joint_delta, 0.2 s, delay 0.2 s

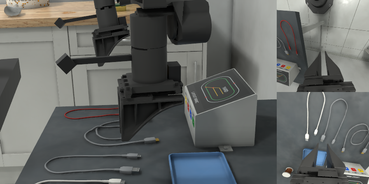R joints 5 31 87 62 89 7, 415 -262 81, 0 2 -100, 4 100 2, 27. L joints 6 24 98 50 78 9, 410 218 79, 11 -23 -97, -1 97 -23, 13. Camera 345 -876 361, 15 93 -32, 99 -17 -4

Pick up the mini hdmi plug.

R554523467485510542501 L574459595308436652501
